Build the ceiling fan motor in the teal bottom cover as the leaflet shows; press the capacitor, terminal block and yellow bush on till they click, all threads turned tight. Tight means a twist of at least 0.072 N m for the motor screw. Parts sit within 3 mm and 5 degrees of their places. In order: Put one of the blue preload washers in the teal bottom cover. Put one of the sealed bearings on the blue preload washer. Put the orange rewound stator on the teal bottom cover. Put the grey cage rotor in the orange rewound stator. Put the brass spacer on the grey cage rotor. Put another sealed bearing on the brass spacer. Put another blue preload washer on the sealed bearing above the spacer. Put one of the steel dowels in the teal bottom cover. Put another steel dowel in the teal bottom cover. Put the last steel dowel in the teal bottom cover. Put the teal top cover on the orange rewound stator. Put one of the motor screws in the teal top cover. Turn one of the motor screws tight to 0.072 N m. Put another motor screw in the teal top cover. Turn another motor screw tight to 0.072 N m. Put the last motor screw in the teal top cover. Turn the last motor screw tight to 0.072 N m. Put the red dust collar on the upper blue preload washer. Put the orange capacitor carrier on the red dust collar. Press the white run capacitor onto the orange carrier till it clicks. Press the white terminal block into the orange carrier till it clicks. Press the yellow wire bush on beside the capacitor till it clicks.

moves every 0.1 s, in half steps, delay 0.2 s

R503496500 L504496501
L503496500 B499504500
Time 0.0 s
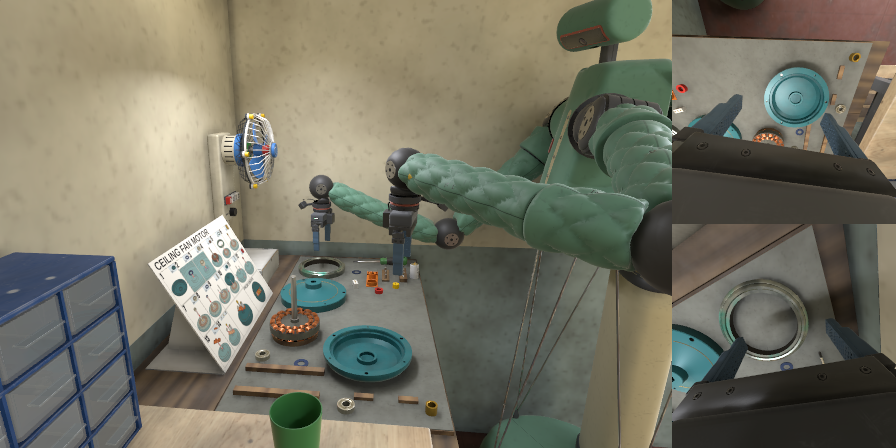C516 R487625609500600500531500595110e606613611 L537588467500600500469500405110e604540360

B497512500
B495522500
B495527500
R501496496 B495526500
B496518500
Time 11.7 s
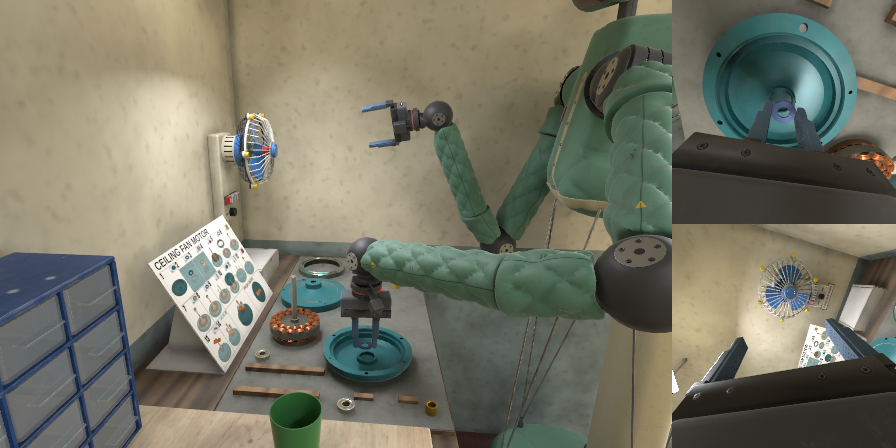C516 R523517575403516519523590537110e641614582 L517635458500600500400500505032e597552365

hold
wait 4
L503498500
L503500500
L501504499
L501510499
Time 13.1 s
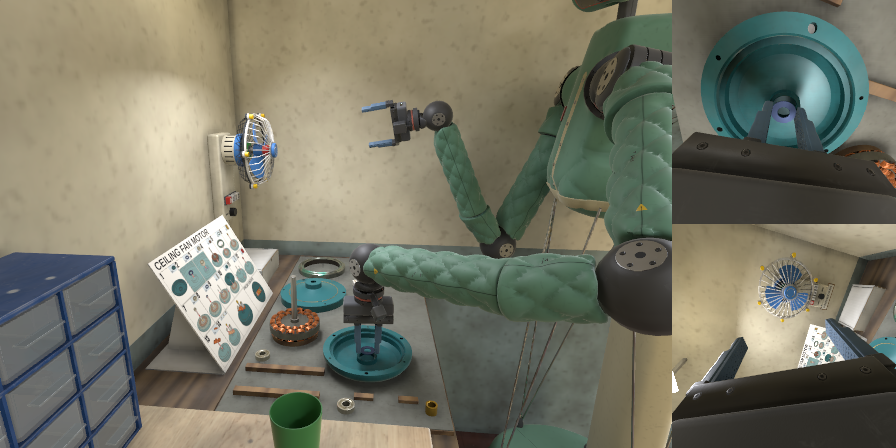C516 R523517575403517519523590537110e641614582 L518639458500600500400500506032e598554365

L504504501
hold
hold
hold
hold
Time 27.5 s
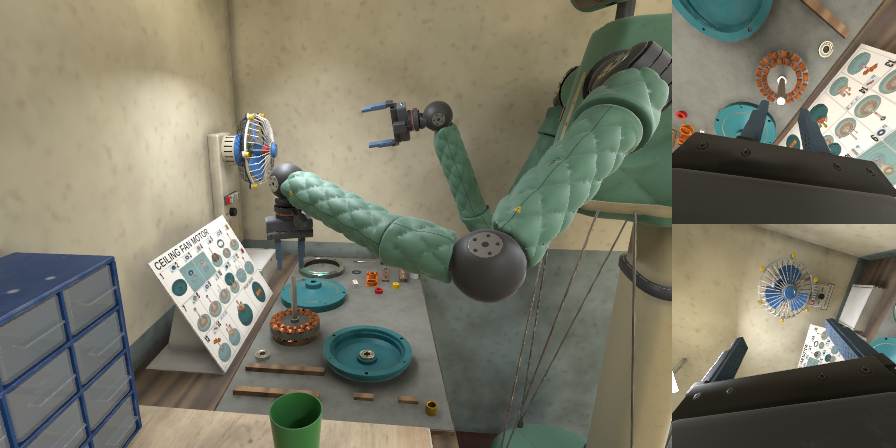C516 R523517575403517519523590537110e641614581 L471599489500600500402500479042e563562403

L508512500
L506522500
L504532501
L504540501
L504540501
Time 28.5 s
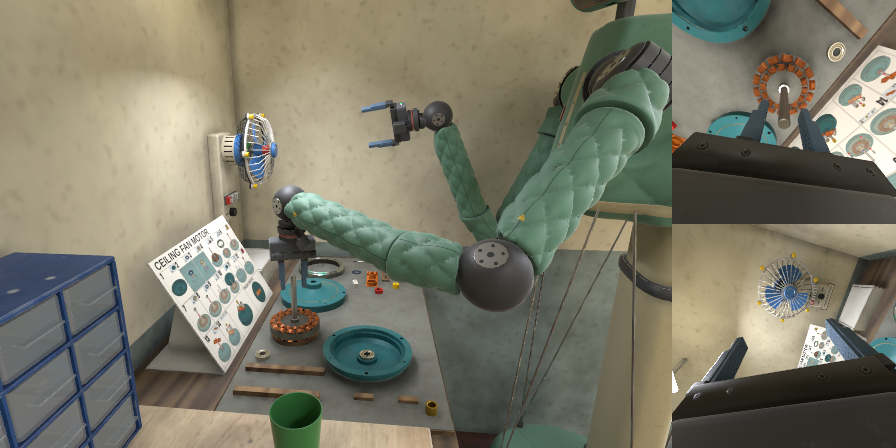C516 R523517575403517519523590537110e641614581 L472612488500600500402500479042e566566403

hold
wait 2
L503496503500500500460
L503496503500500500460
L503496503500500500462
L503496500
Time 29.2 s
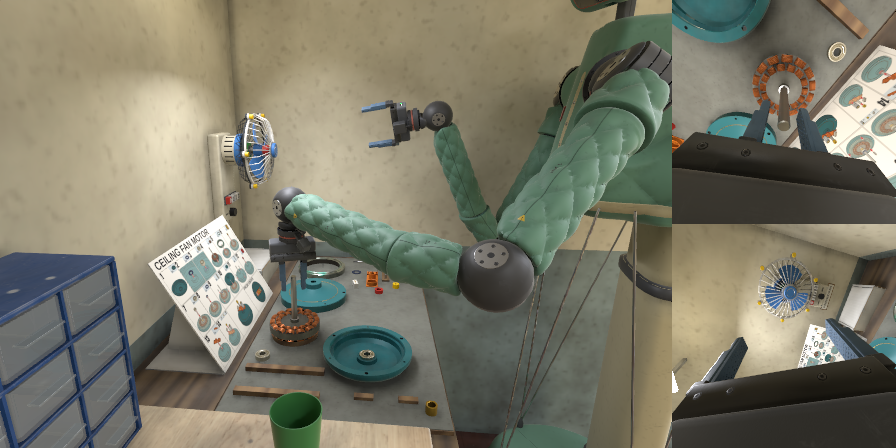C516 R523517575403517519523590537110e641614581 L473613488500600500402500479017e566566403

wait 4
L503488500
L503480500
L503468500
L504456501
L507450501
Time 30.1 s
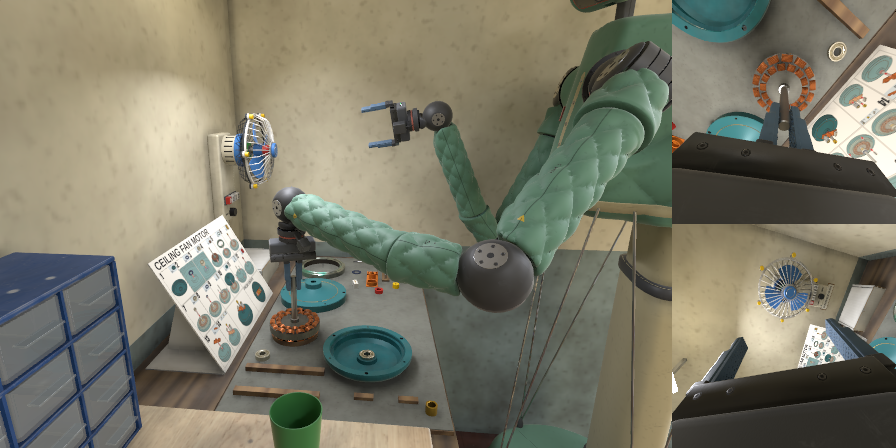C516 R523517575403517519523590537110e640614581 L473612488500600500402500479014e566566403

L513444499
L523452489
L536464479
L556478465
L568478456
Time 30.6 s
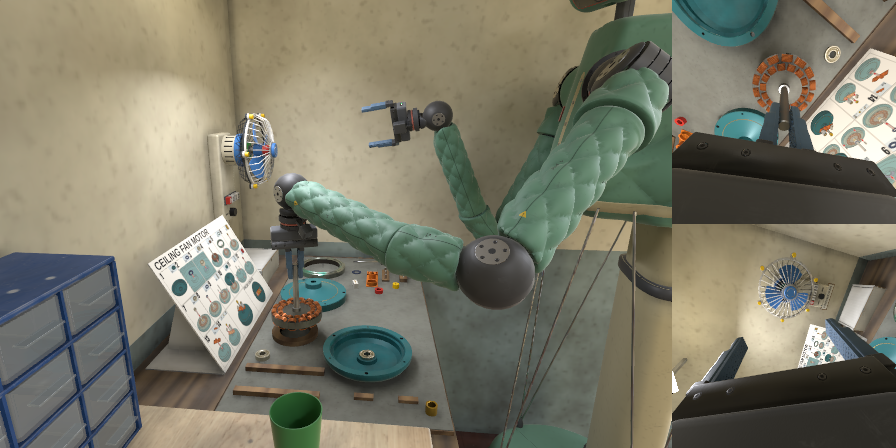C516 R523517575403516519523590537110e641614581 L475603487500600500402500479014e566563400

L581480449
L588480444
L595484443
L593488443
L588494444
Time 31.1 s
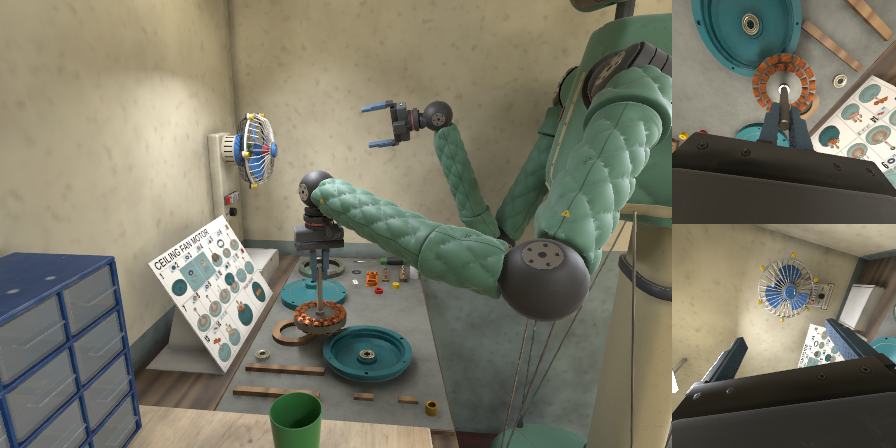C516 R523517575403516519523590537110e641614581 L494601474500600501402500479014e581557379

L581498449
L570500457
L554500467
L536496479
L524494488
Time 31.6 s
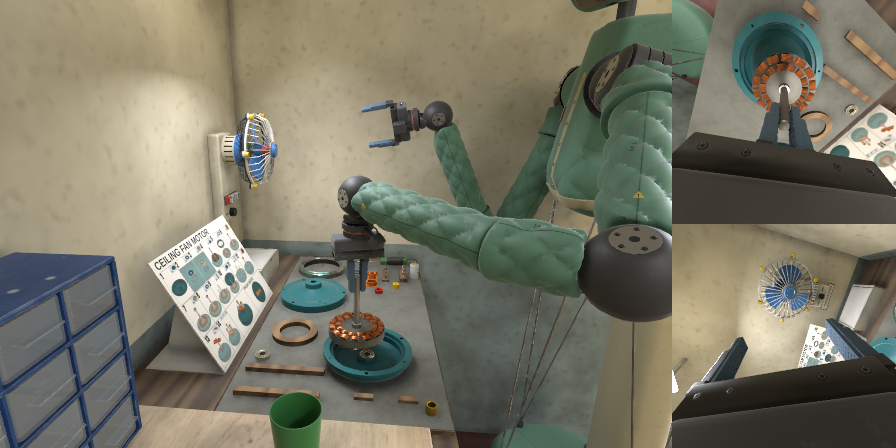C516 R523517575403516519523590537110e641614582 L514602461500600500402500479014e595546362

hold
hold
L503488500
hold
hold
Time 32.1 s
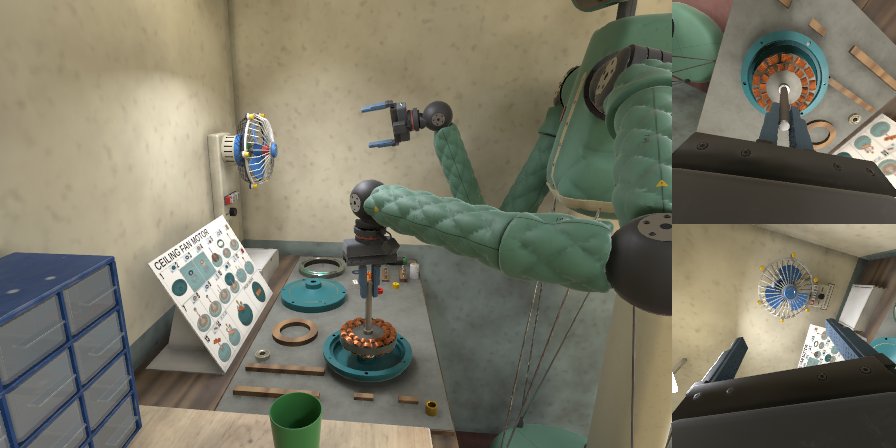C516 R523517575403517519523590537110e641614582 L518603458500600500402500479014e597544360

hold
L503488503
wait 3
L503488503
L503490503
L500494503
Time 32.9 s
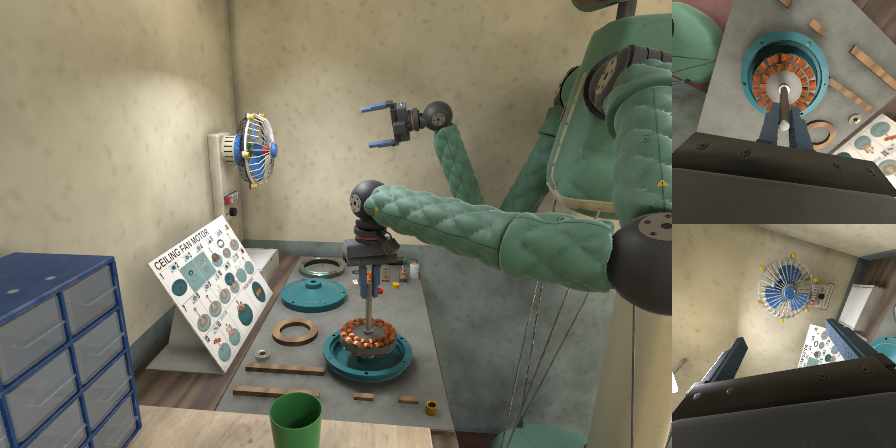C516 R523517575403517519523590537110e641614582 L518604458500600500402500479014e597544360

L500500503
L500504503
L503506503
L503508503
L504508501
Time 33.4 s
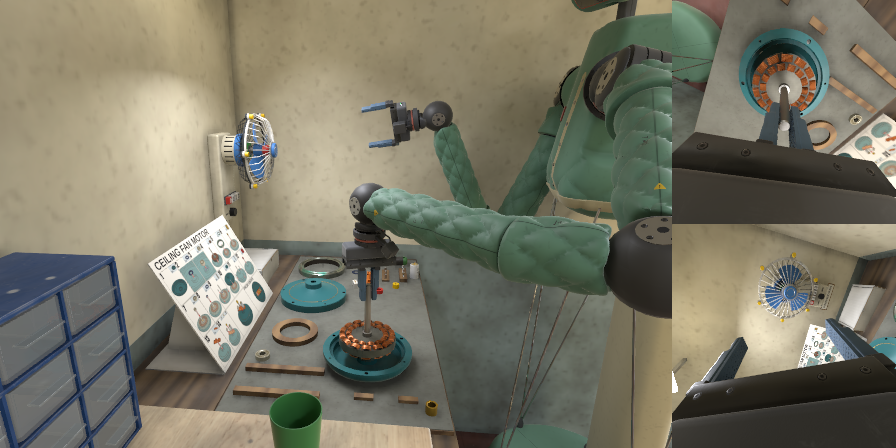C516 R523517575403517519523590537110e641614582 L517606459500600500402500479014e597545361

L503506500
L503504500
L503508500
L503512500
L503514500
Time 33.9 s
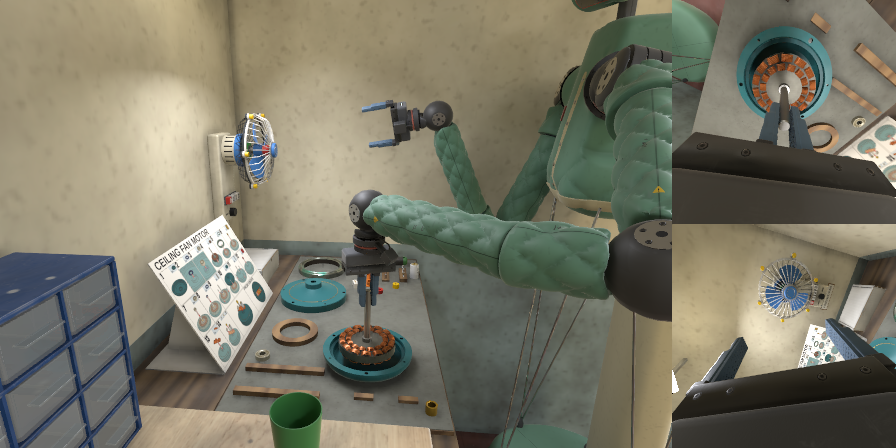C516 R523517575403516519523590537110e641614582 L517609459500600501402500479014e597547361

hold
hold
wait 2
L504510501
L504504501
L504494501
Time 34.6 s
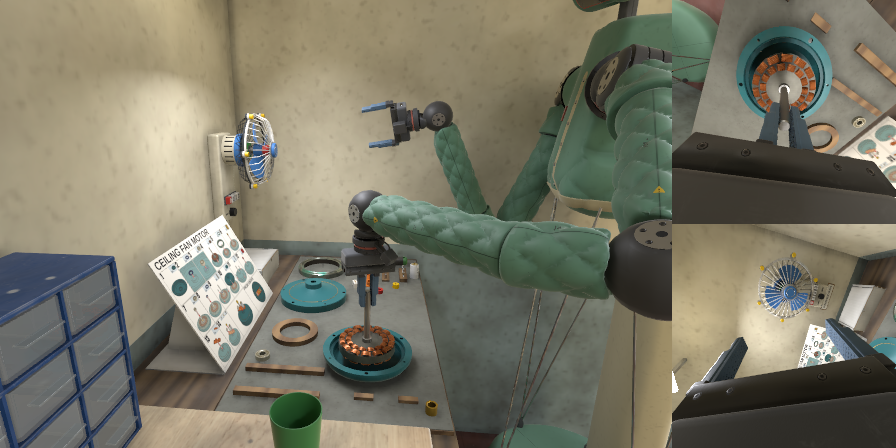C516 R523517575403517519523590537110e641614582 L517609459500600501402500479014e597547361

L503484500
L504478501
L504474501
hold
hold
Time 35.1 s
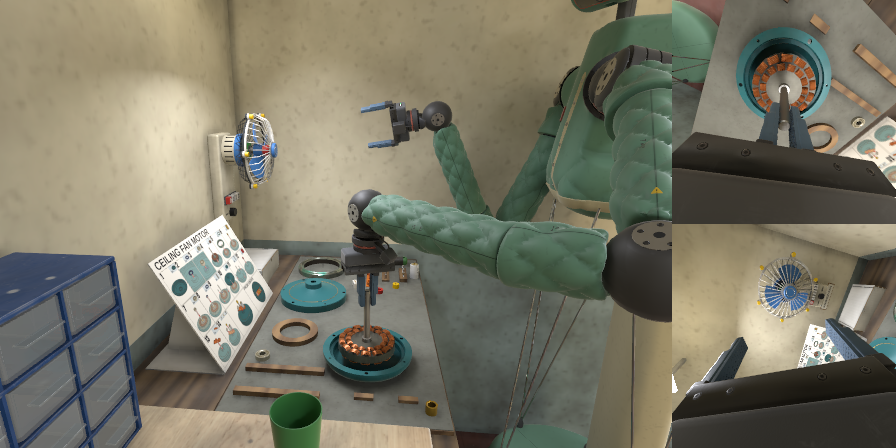C516 R523517575403517519523590537110e640614582 L517608459500600500402500479014e597546361

hold
hold
hold
hold
hold
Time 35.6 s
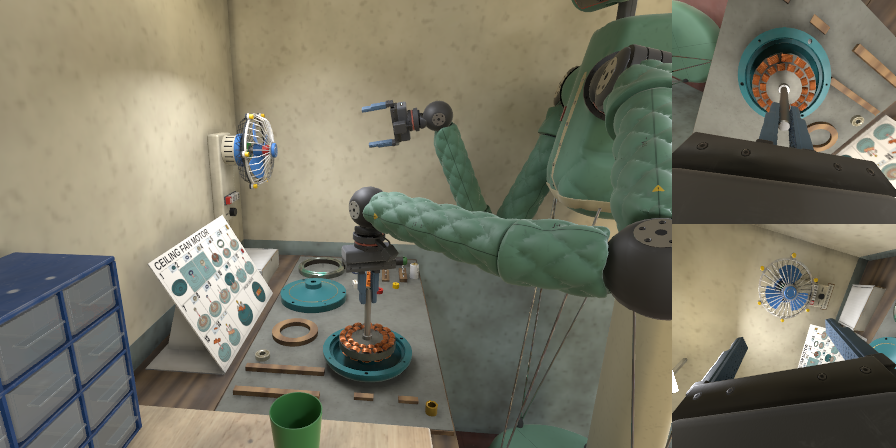C516 R523517575403517519523590537110e641614582 L517607459500600500402500479014e597546361

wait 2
L503490500
L503492500
L503496500
L503498500497500500500
L503502500
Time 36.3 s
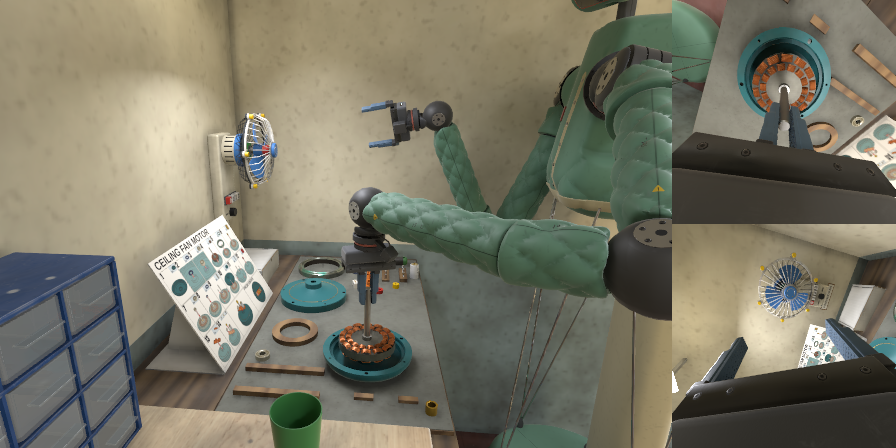C516 R523517575403517519523590537110e641614582 L517608459500600500402500479014e597546361

L504502501
L504502501
L504500501
L501496501
hold
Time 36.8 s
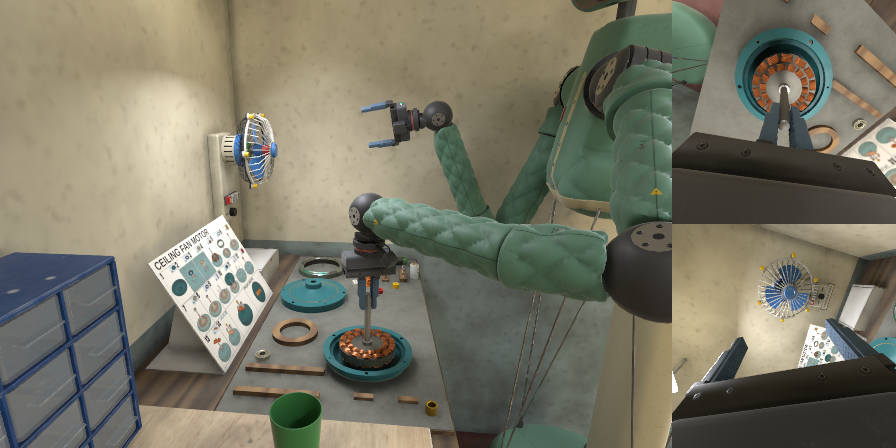C516 R523517575403517519523590537110e641614582 L517611459500600499402500479014e597547361

hold
L504494501500500500500
hold
hold
L503504500500500500516
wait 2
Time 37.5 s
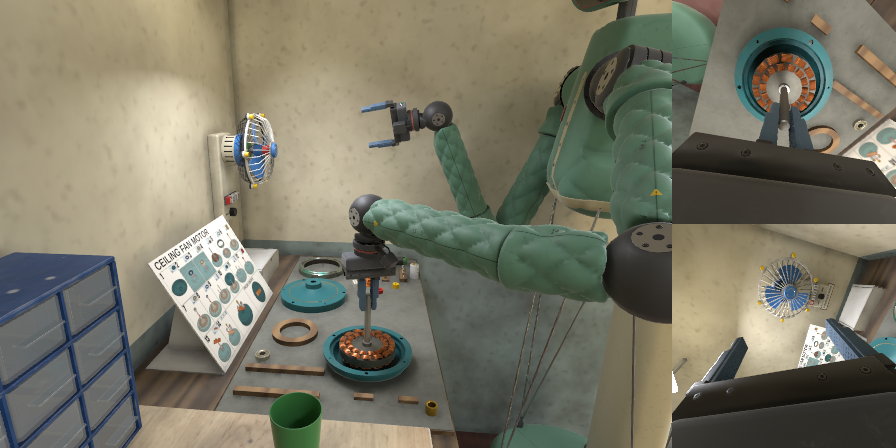C516 R523517575403517519523590537110e641614582 L517611459500600499402500479014e597548362

L501500501
hold
hold
hold
L504488501500500500510
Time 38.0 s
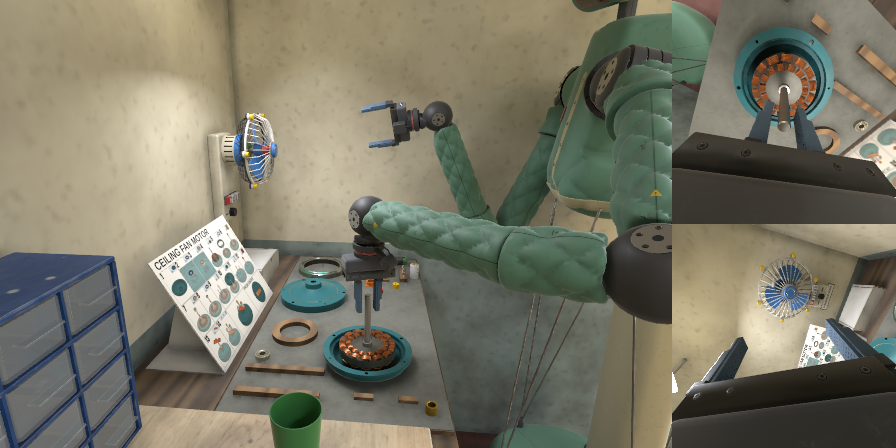C516 R523517575403517519523590537110e641614582 L517612459500600499402500479030e597548362

L503478503
L501466507500498500500
L498460513500496500500
L494458528500494500500
L490464547500490500500
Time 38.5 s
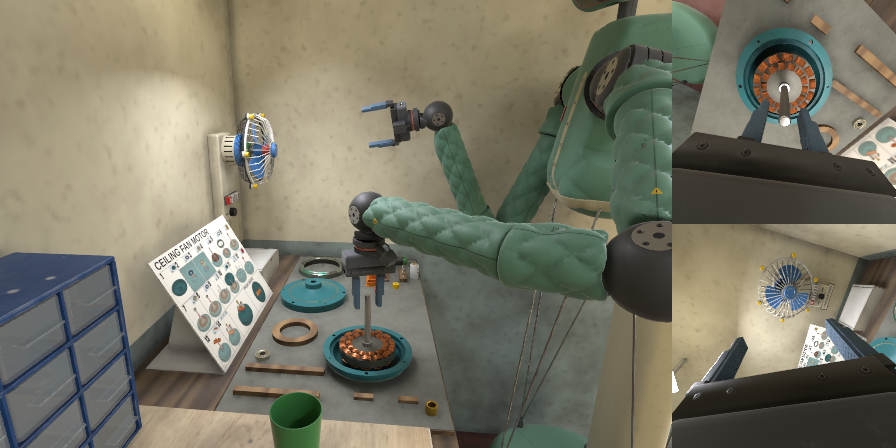C516 R523517575403516519523590537110e641614582 L517608459500600499402500479040e596547362

L484478566500484500500
L476492582500480500500e455574577
L473510596500476500500
L471522604500474500500
L470526607499474501500
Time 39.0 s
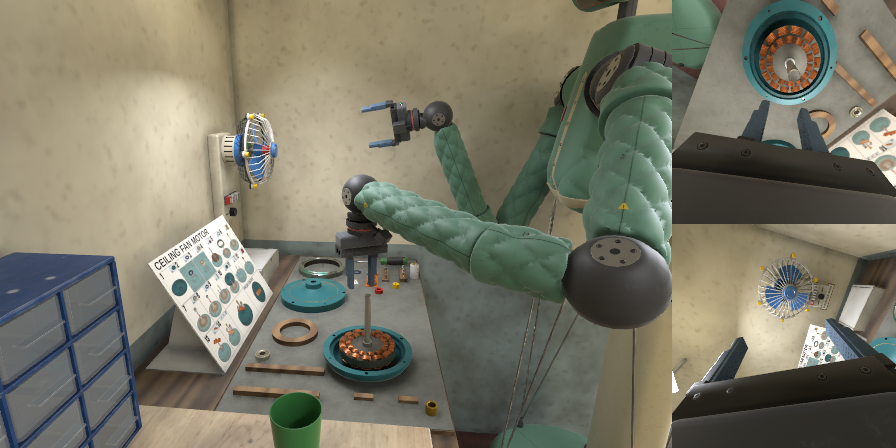C516 R523517575403517519523590537110e641614582 L513603474501600500406500466040e587561377

L470526607499474501500
L472528609501474501500
L472528606501474501500
L470526607500474503500
L470526607499474501500
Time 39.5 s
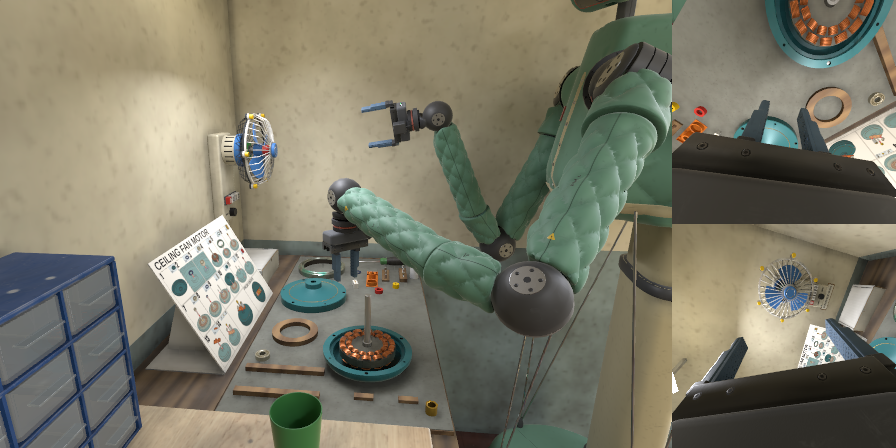C516 R523517575403517519523590537110e640614581 L505611502501600500416501445040e576577404

L469526609500474500500
L469528609501474501500
L469528609501472501500
L470528607500474503500
L470526610500474503500
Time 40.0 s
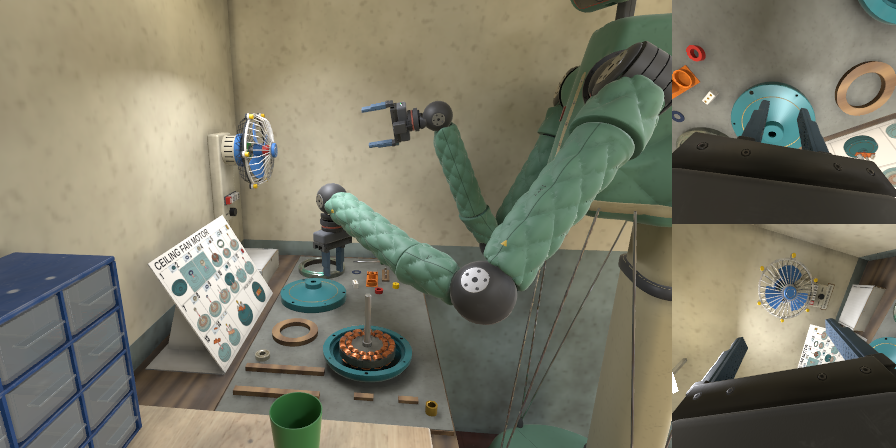C516 R523517575403517519523590537110e640614581 L496619529501600500432500427040e569586432

L470526607501474501500
L469526609501472501500
L470528607500474500500
L472526603499474501500
L473524593500476503500
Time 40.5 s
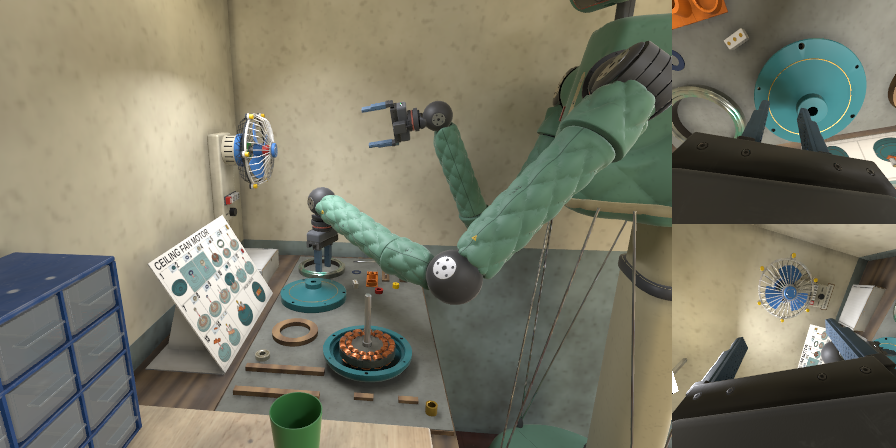C516 R523517575403517519523590537110e640614581 L489626554501600500449500414040e565588455

L476518579500480503500
L482514562501486501500
L490508538501490501500
L495504524501494501500
L498500510
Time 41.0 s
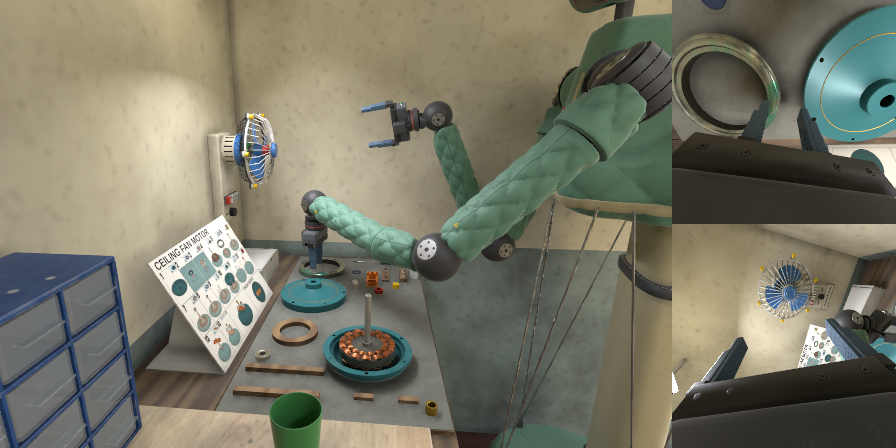C516 R523517575403517519523590537110e640614581 L482632578501600500467500406040e562586481

hold
hold
hold
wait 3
L503502500
L503508500
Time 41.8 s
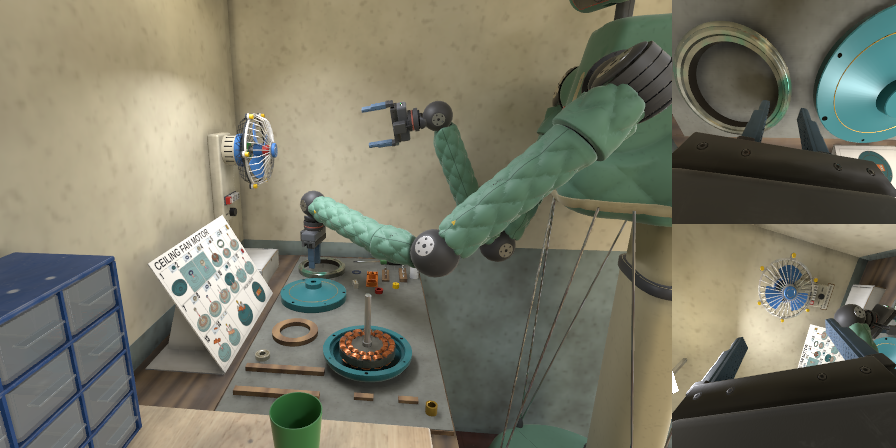C516 R523517575403517519523590537110e640614581 L481633580500600500469500405040e562586483

L501518501
L501526501
L501530501
L501530501
L501522501
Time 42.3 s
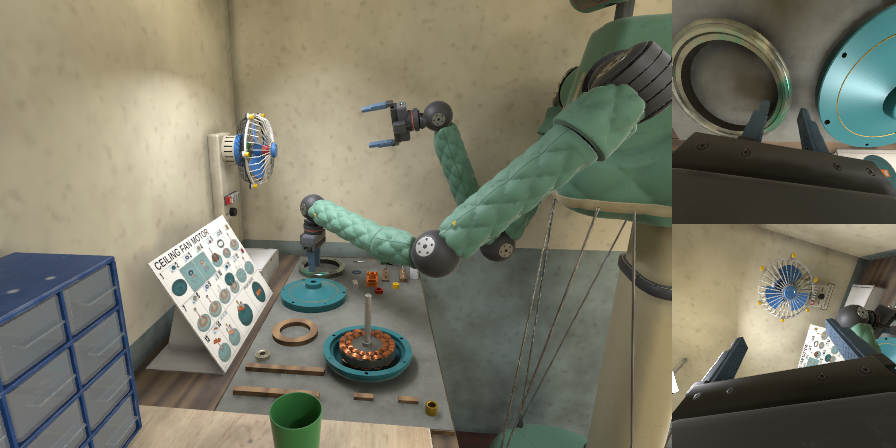C516 R523517575403517519523590537110e640614581 L481637580500600500469500405040e563586483

L503512500
hold
hold
L500496500
hold
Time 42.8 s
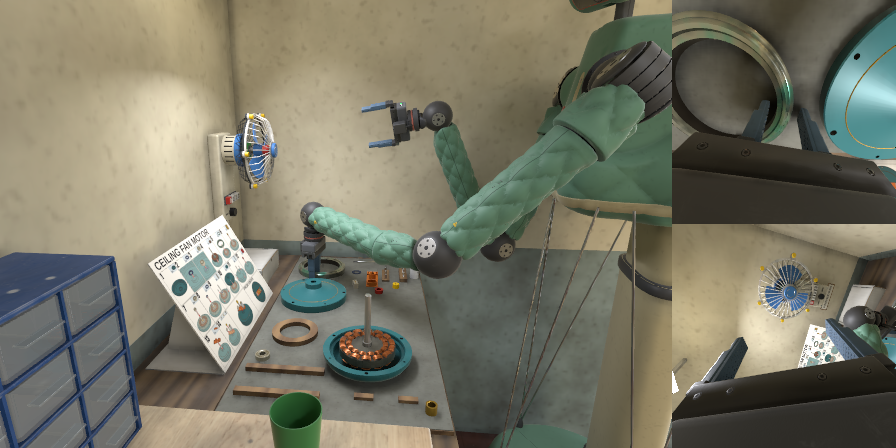C516 R523517575403517519523590537110e640614581 L481642580500600500469500405040e564587484

hold
hold
L503498500500498500460
hold
hold
hold
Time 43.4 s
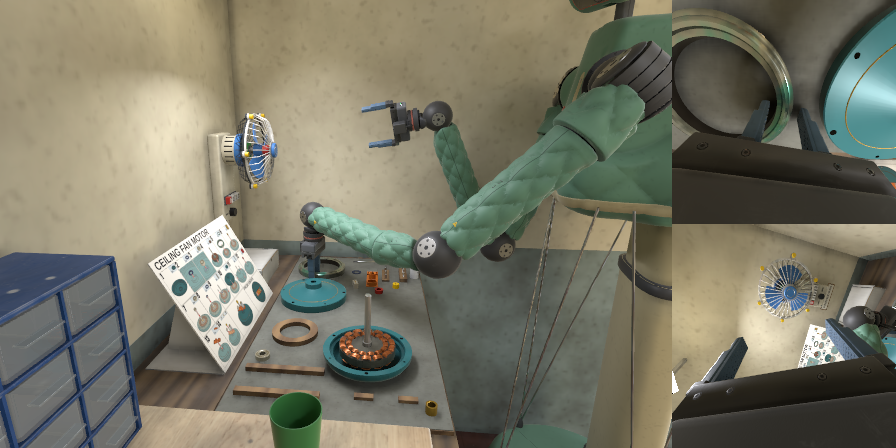C516 R523517575403517519523590537110e640614581 L481643580500600500469500405030e564587484

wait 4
L504490499
L503482494
L506468483
L510456470
L515444452
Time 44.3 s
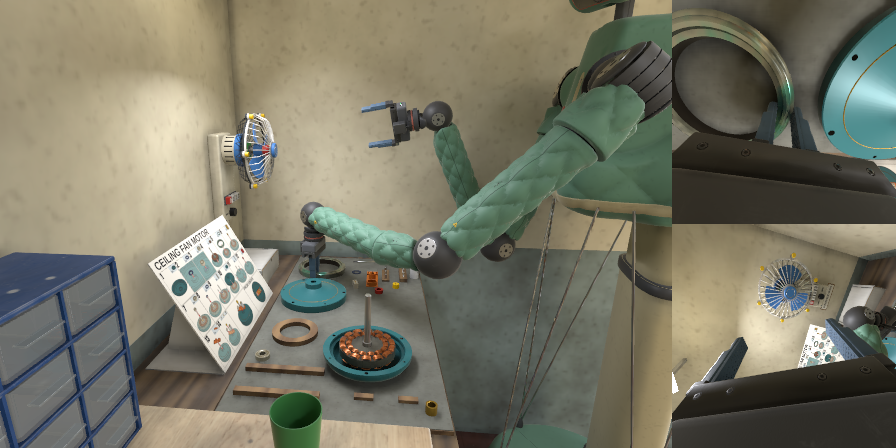C516 R523517575403517519523590537110e640614581 L481641579500600499469499405020e564587482

L518440435
L521440418e501502426
L525446408e505502417
L524448401
L525452400
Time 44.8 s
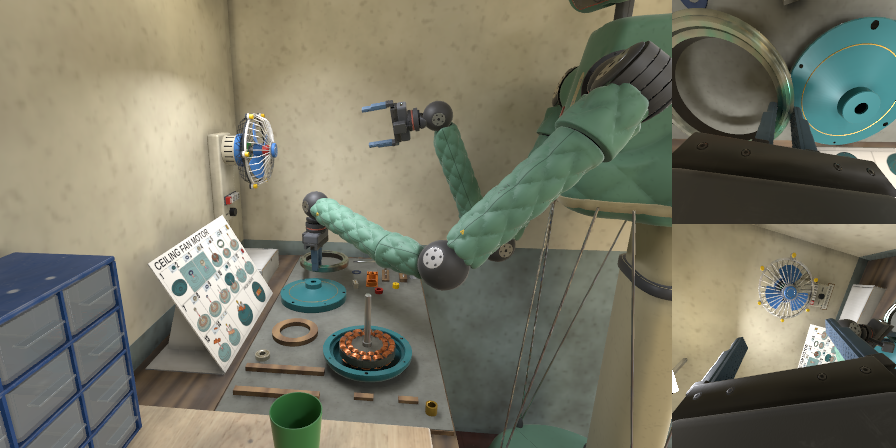C516 R523517575403516519523590537110e640614581 L485629563499600499469499405020e565589464

L525454397
L527456398
L527454396e514490408
L528454397e503468391
L527454396e493446375
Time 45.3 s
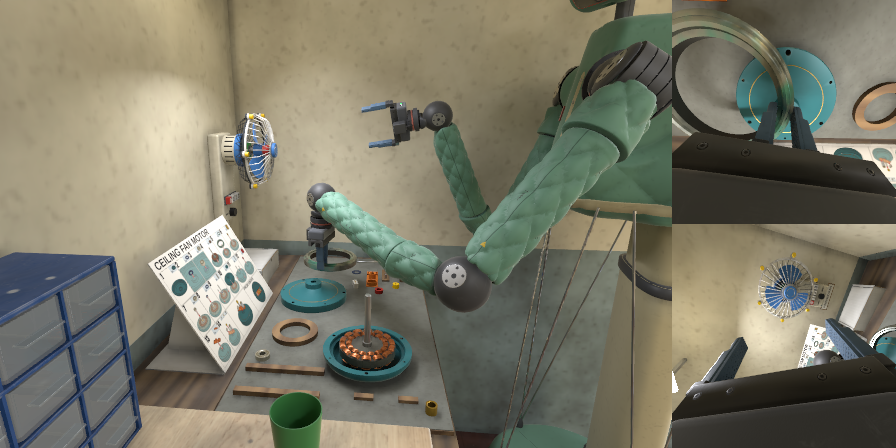C516 R523517575403516519523590537110e641614581 L490618537500600500469499405020e570590440

L527456396e496438378
L525456397e499434381
L527454396501500499500e507432384
L527454396e518442396
L527454398e529454407
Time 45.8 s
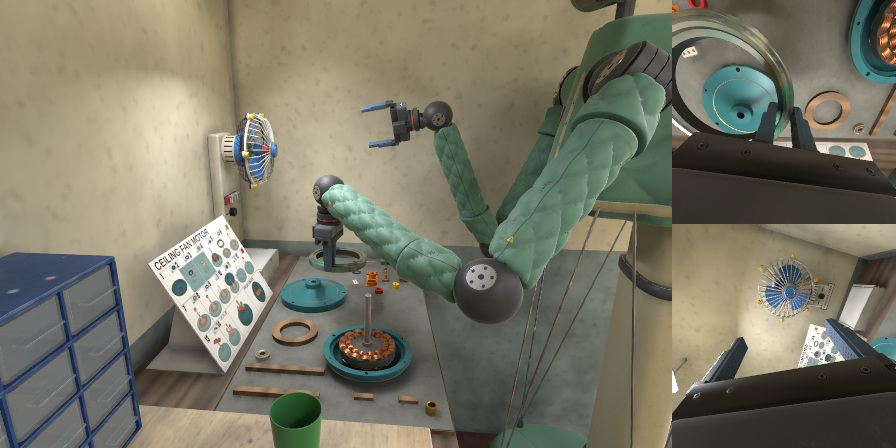C516 R523517575403516519523590537110e641614581 L496609513500600499469499405020e570578414

L527454396
L525454397
L525456397
L527458398
L527464398
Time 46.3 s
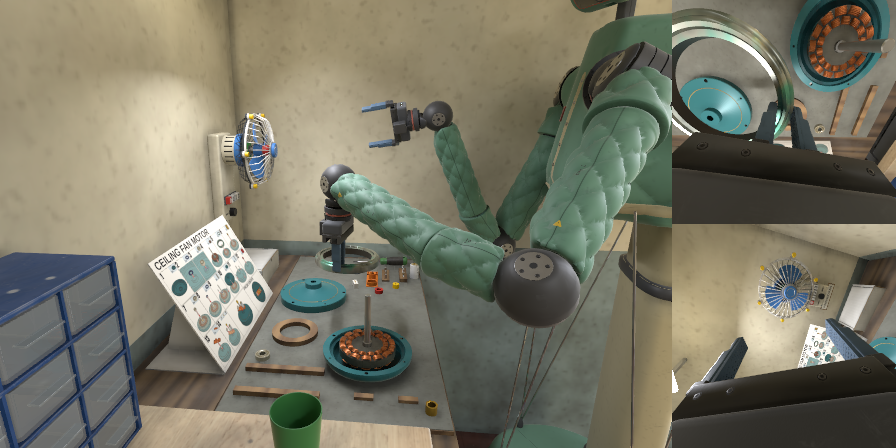C516 R523517575403516519523590537110e640614581 L502598486500600499469499405020e577564388

L525478403
L522498411
L522518417
L521544427
L518562435
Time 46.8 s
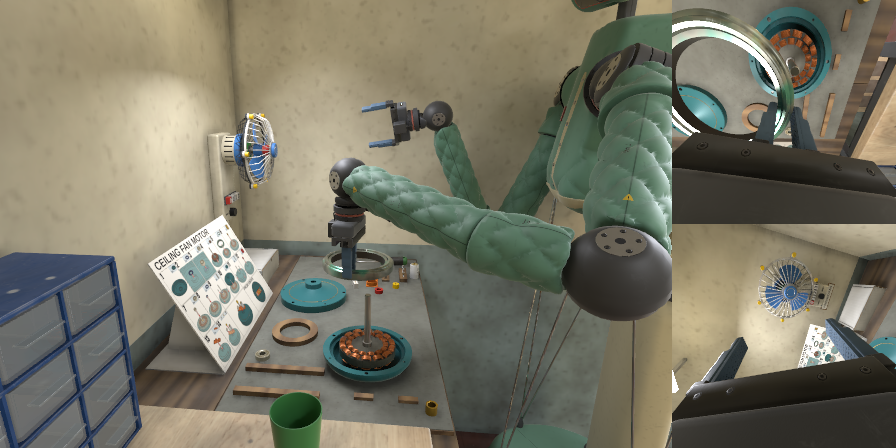C516 R523517575403516519523590537110e641614582 L507593461500600499469499405020e590549367

L516574445
L513572453503500500500
L513562465
L510544473
L507528485
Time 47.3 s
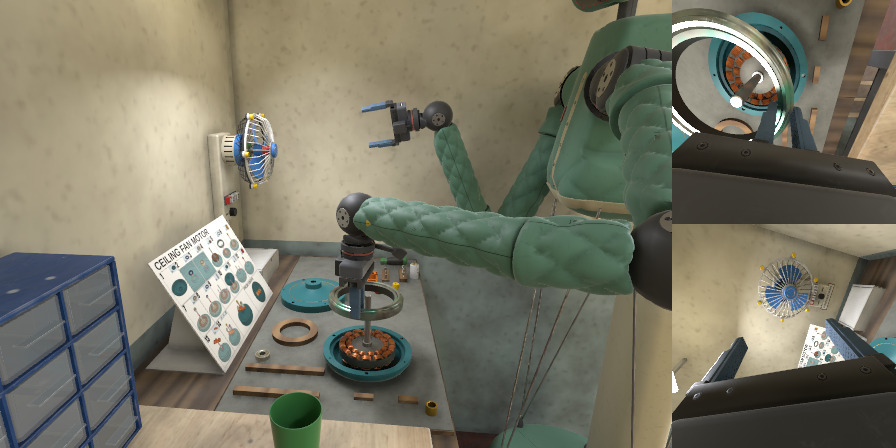C516 R523517575403517519523590537110e641614582 L511612444500600499469499405020e602542356

L506518492
L504514499
L504514501
L503518503
L504518501
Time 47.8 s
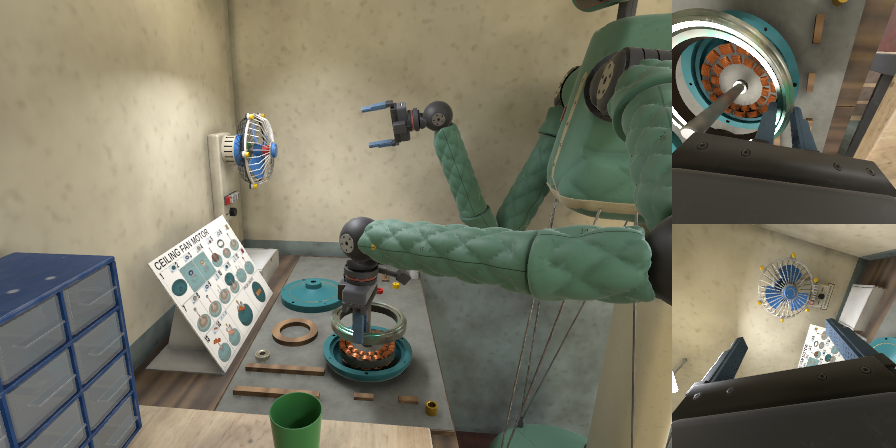C516 R523517575403517519523590537110e641614582 L512620440500600500469499405020e604543356

L504514501
L504508501
L501502501504500499500
hold
hold
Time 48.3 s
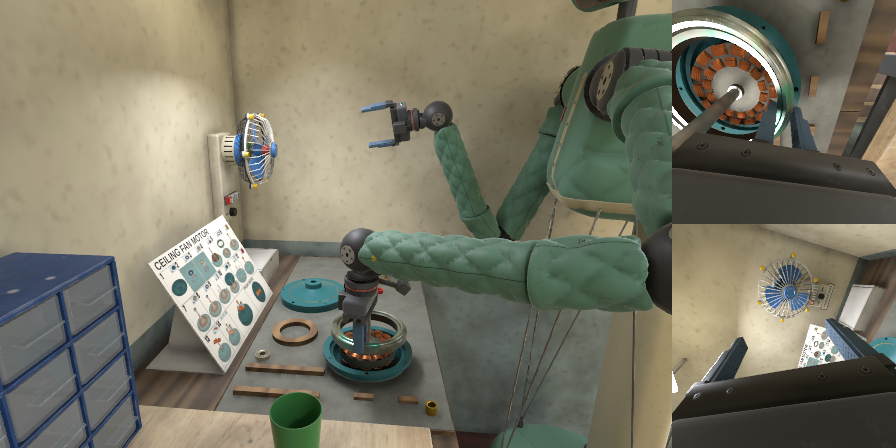C516 R523517575403517519523590537110e641614582 L512625440500600499469499405020e604545357

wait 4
L503494503
L503496503500500500500
L501500504
L501504504
L501510504501500501500
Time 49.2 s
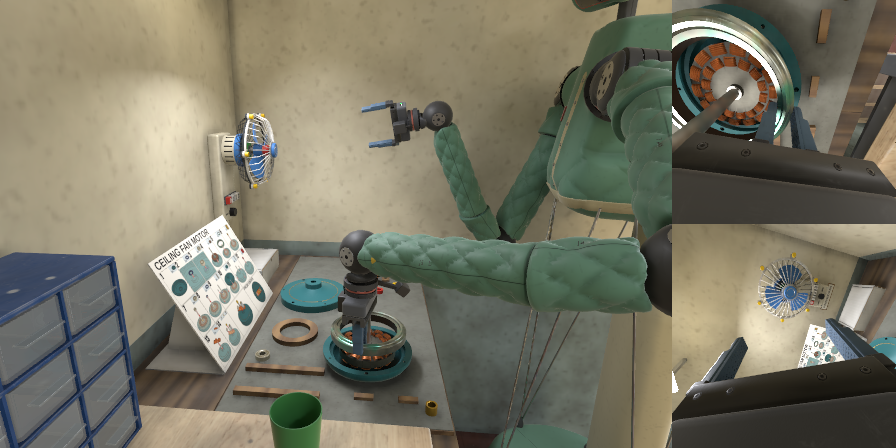C516 R523517575403517519523590537110e641614582 L512626440500600499469499405020e604546357

L503514503
L503514503
L503512500
L504510501
L504506501
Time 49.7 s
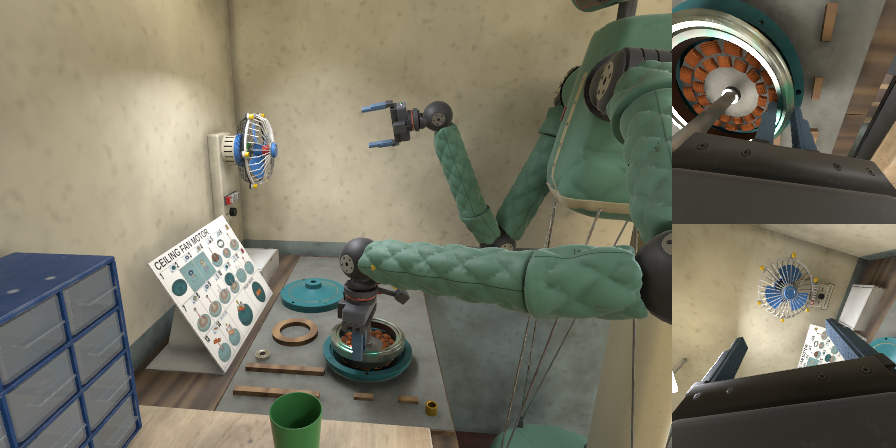C516 R523517575403517519523590537110e641614582 L512630440499600499469499405020e604548358

L503500503
L501498501
hold
hold
hold
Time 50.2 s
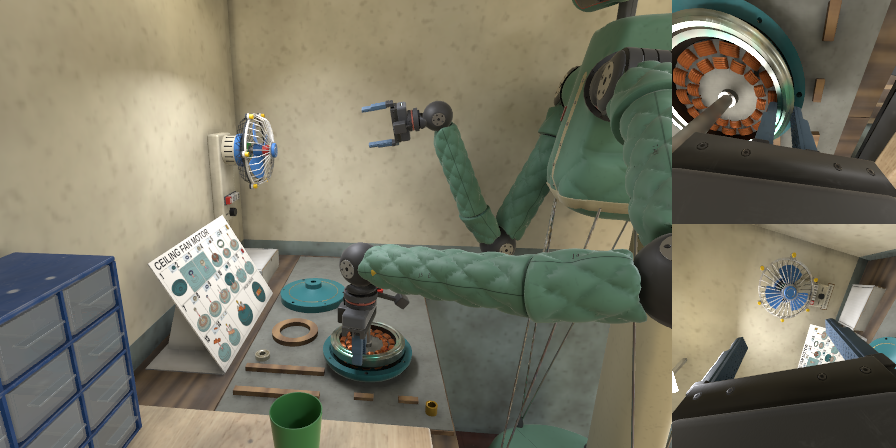C516 R523517575403516519523590537110e641614582 L512632440499600499469499405020e604549359

L503498503500500500510
L503498503500500500507
L503498503500500500500
hold
hold
hold
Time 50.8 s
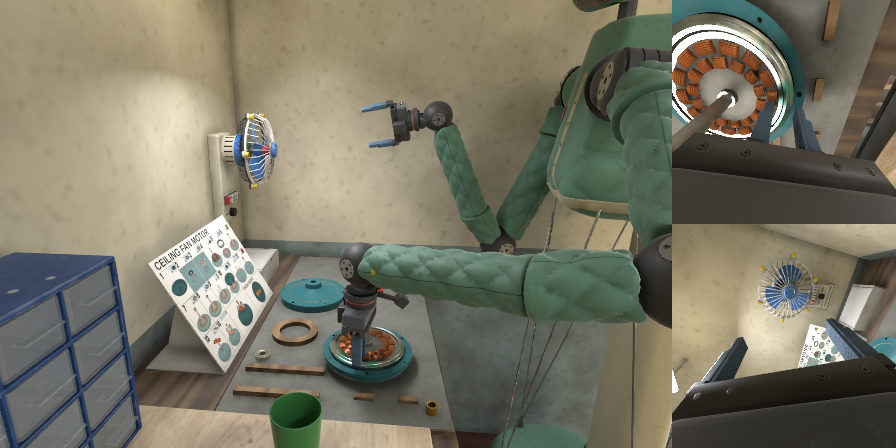C516 R523517575403517519523590537110e641614582 L512632440499600499469499405027e604550359

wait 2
L504492501500500500512
L504482501
L507470499499498499500
L513462493
L524462485499496493500
L537468475497492486500
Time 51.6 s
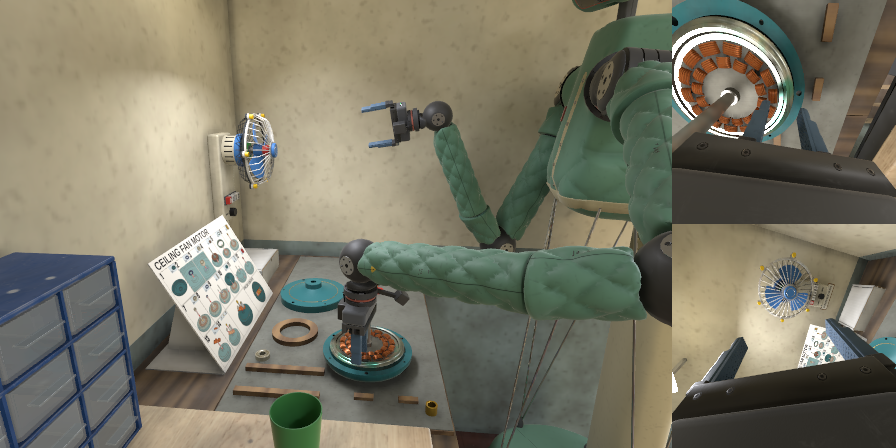C516 R523517575403517519523590537110e640614582 L512629440500600498470499405039e604547357

L554482464497488480500
L567498454497486475500
L578514446496484470500
L583524442496482467500
L583528442495484469500
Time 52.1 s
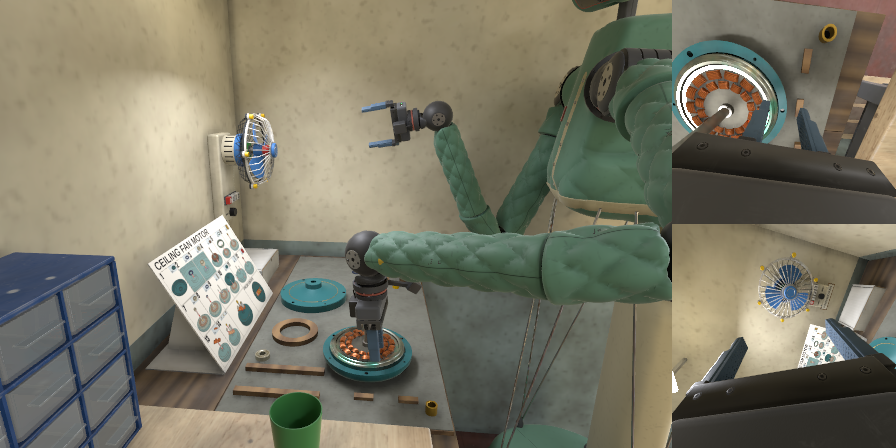C516 R523517575403516519523590537110e641614582 L524625431516599497478501402039e607536351

L578526446495484469500
L566522456495486474500
L554516467497488480500
L536510479499494487500
L521504488499496493500
